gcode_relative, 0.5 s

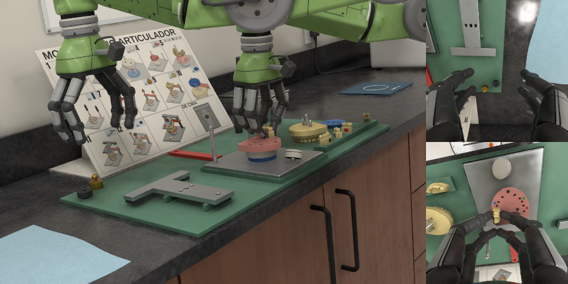R 476 122 72, 8 0 -100, 12 99 1, 9, tips 18 -13 147, 18 12 146, -18 6 146, -18 -6 146. L 569 421 144, 0 0 -100, -2 100 0, 80, tips 18 48 147, 18 -48 147, -18 -48 147, -18 48 146. Base. Camera -199 929 327, 69 -68 -25, -72 -68 -13

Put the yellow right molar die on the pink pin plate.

T1 G91 G1 X0.0 Y0.0 Z0.0 A0.0 B0.0 C0.0 S26.1
T1 M100 (thumb) 0.0 -11.7 1.5
T1 M100 (index) 0.0 15.4 2.4
T1 M100 (middle) 0.0 16.4 1.9
T1 M100 (ring) 0.0 -16.4 1.9
T2 G91 G1 X0.0 Y0.0 Z0.0 A0.0 B0.0 C0.0 S80.6
